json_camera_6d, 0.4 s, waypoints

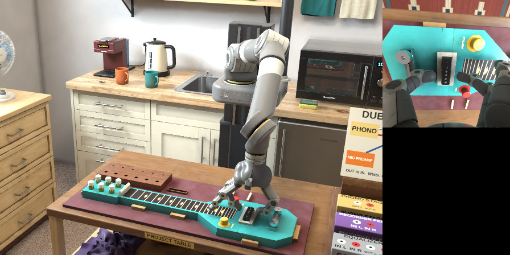R 180 262 1436, -5 93 37, -94 -17 30, 44, tips 0 -34 158, 30 112 166, 0 33 160, -30 111 167. Base. Camera 809, 2 -94 -35
{"arm": {"position": [0.180, 0.262, 1.436], "rotation": [-0.339, 0.328, -0.882, -0.939, -0.170, 0.298], "gripper": 0.044, "thumb": [0.000, -0.034, 0.158], "index": [0.030, 0.112, 0.166], "middle": [0.000, 0.033, 0.160], "ring": [-0.030, 0.111, 0.167]}, "base": [0.000, 0.000, 0.000]}

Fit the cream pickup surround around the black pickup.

{"arm": {"position": [0.183, 0.197, 1.430], "rotation": [-0.340, 0.328, -0.882, -0.939, -0.170, 0.298], "gripper": 0.046, "thumb": [0.000, -0.036, 0.158], "index": [0.030, 0.123, 0.158], "middle": [0.000, 0.034, 0.160], "ring": [-0.030, 0.123, 0.158]}, "base": [0.000, 0.000, 0.000]}
